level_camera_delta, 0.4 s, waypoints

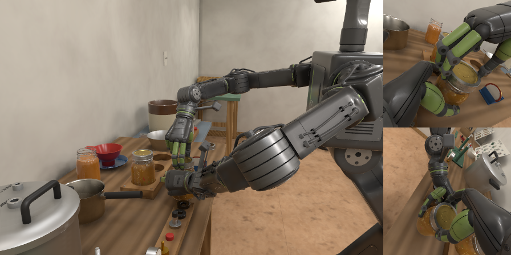R -23 371 904, 0 100 1, -30 1 -95, 66, tips 15 8 124, 24 88 125, 6 88 125, -10 42 56, -22 42 51. L -25 436 898, 17 50 85, 98 0 -19, 72, tips 15 -3 124, 23 -90 126, 7 -90 125, -10 -43 56, -22 -41 51. Base. Camera 500, 0 27 96, 100 -1 0

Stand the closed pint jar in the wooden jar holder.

R500500500500571501485t503536493i498481498m499481496r500502499l500500500 L499500500500500500485t502469497i499514500m500514499r500500500l500500500 B500500500
